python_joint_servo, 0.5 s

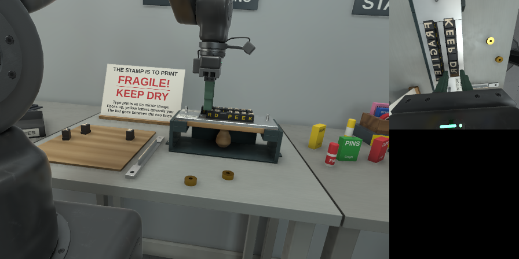R joints 14 41 85 0 54 78, 535 -189 124, 0 0 -100, -100 4 0, 27. Torso joints 468. Base. Camera -85 -207 251, 95 8 -31, 10 -99 6
arm.servo_j([0.248, 0.714, 1.487, -0.005, 0.941, 1.366])
arm.gripper.move(0.027)
torso.move(0.468)
base.move(0.000, 0.000, 0.000)

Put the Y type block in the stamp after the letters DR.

arm.servo_j([0.092, 0.641, 1.570, -0.005, 0.934, 1.441])
